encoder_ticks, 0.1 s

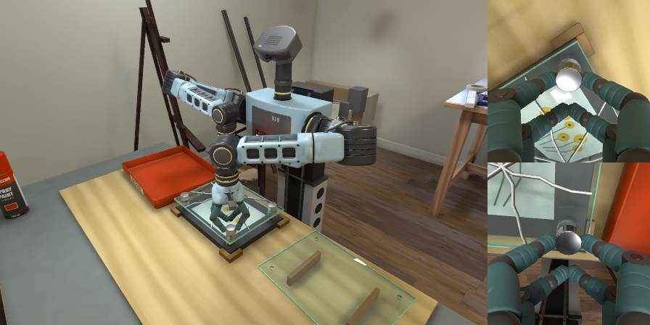R joints 117 25 -99 124 -68 79 0, 307 -24 89, 1 0 -100, 9 -100 0, 21, tips 19 -19 130, 19 19 130, -19 5 127, -19 -6 127. L joints 117 45 -111 100 -73 85 19, 482 198 89, 0 1 -100, 85 -52 0, 22, tips 19 19 130, 19 -19 131, -19 -5 126, -19 6 126. Torso joints 723. Base. Camera 871 707 613, -58 -67 -47, -74 67 -2
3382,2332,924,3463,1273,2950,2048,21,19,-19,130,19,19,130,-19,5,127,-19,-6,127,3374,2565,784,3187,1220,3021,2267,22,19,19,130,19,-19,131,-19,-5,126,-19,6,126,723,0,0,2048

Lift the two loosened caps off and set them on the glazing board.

3390,2332,937,3450,1290,2964,2040,7,19,-2,124,19,-5,120,-19,-8,120,-19,7,120,3381,2565,788,3183,1226,3031,2264,7,18,2,124,20,8,119,-19,6,120,-19,-6,120,723,0,0,2048
